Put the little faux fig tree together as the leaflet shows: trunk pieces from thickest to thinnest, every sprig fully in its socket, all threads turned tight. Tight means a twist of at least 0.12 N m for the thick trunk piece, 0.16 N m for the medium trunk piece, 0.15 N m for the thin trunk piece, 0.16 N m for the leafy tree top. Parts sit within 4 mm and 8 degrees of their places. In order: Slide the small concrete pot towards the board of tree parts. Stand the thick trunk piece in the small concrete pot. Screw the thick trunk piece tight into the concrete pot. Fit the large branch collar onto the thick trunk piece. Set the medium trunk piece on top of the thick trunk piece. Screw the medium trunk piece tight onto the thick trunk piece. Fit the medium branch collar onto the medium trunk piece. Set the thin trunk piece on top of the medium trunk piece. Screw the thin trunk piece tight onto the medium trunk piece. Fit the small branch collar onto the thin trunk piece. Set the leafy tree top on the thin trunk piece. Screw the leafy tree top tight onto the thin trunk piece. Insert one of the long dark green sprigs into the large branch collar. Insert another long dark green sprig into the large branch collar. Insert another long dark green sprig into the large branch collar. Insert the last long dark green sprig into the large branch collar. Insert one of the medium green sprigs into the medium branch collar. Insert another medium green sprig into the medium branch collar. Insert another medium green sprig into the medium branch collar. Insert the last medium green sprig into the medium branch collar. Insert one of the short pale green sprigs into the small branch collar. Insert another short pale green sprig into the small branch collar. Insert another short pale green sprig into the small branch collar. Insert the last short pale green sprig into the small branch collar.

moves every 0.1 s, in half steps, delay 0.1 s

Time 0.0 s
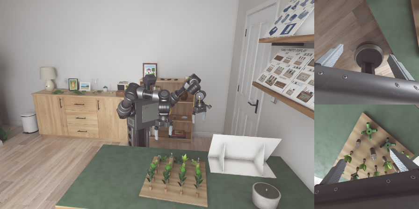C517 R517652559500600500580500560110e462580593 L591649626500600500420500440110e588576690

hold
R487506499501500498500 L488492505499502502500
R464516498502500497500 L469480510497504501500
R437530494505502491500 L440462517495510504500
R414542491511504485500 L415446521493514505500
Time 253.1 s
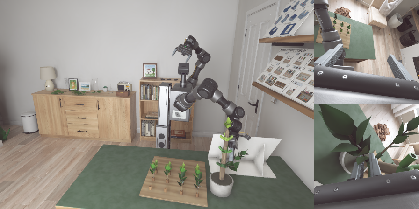C517 R611657495480576438454437438020e582563548 L548525645452559435412465533110e615525728

R503496504
R506484513
R508466527500500500506
R509450541504498499500
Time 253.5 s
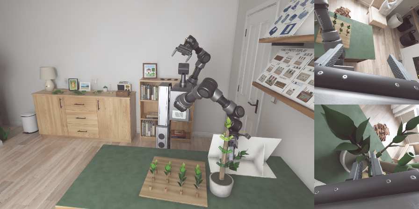C517 R612656496480576438454437438020e582562548 L548525645452559436412465533110e615525728

R504438552510494498500
R483428561524486500500
R456424566539478502500
R419438553552470506500
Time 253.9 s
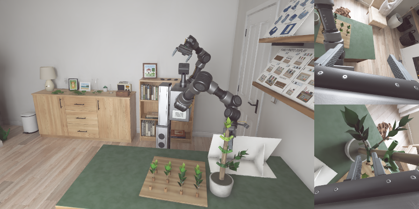C517 R611642508484583446458445428026e575553553 L548525645452559435413465533110e615525728

R392460533556464509500e357484504
R378484511552462510500e372494510
R376500495542462510500e392504509
R376514483533466507500
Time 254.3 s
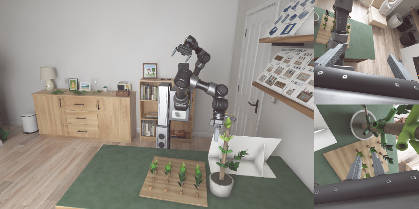C517 R589635513489596475482473405026e546548554 L547525645452559436412465533110e615525728

R377524475527470504500
R377532467522474499500
R381540462515478494500
R388546459510482488500
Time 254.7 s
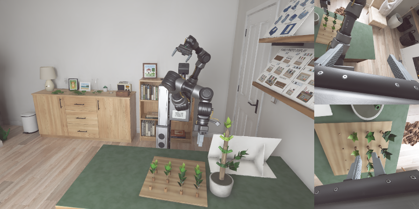C517 R564640508493599491503491400026e527553555 L548525645452559435413465533110e615525728

R394554458507486483500
R400560457506490477500
R406566454504494471500
R412572453503498465500
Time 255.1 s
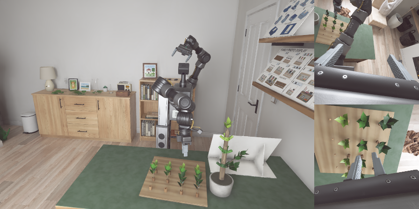C517 R543652499508600496511496401026e511562556 L548525645452559435413465533110e615525728

R420580454502502459500
R435586458503506453500
R449592460502510449500
R470592466504512447500
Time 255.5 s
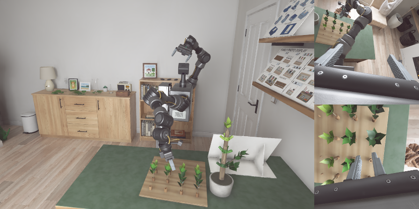C517 R528669490538593498508495400026e498579555 L547525645452559435412465533110e615525728

R492588473506512448500
R515578481507510456500
R534566486505508467500
R541548493504506477500
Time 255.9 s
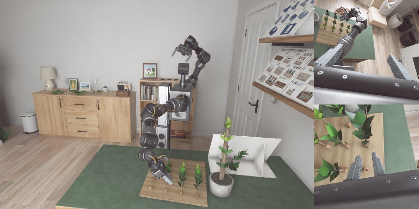C517 R527686485567575498499498400026e494605551 L547525645452559436412465533110e615525728

R540530498502502488500
R522512500
R508504501
R500500500
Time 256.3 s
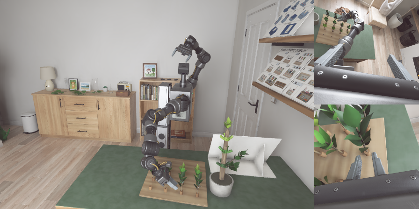C517 R534692484572569498498500400026e496615549 L548525645452559435412465533110e615525728

hold
hold
R516506499
R533514501
R538518500
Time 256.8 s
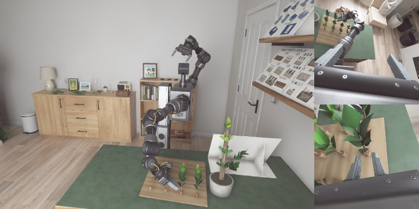C517 R536693484572569498497500400026e496615549 L547525645452559435412465533110e615525728

R530514499
R520508499
R510504500
hold
